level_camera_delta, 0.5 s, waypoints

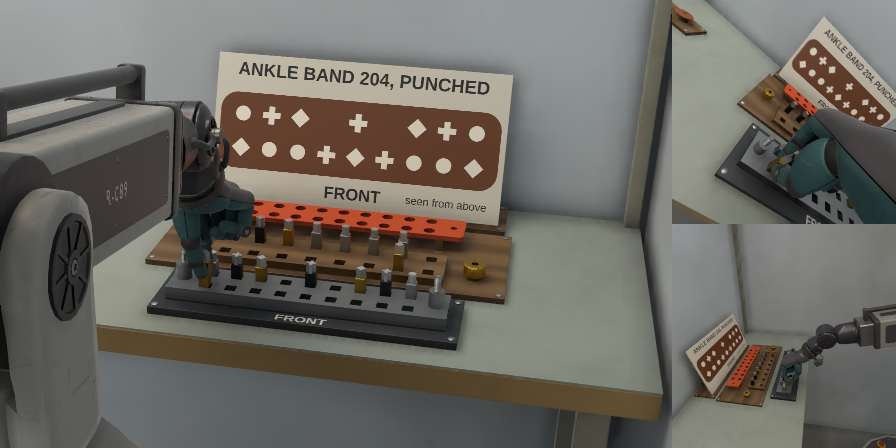R -133 556 1135, 1 100 5, 22 -5 97, 0, tips 16 41 122, 16 63 122, 7 33 71, -8 28 65, -17 31 56. Base. Camera 604, 1 41 91, 100 -3 0

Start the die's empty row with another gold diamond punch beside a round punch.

R500510500500500500501t501514495i502491498m500500499r500500499l500500501
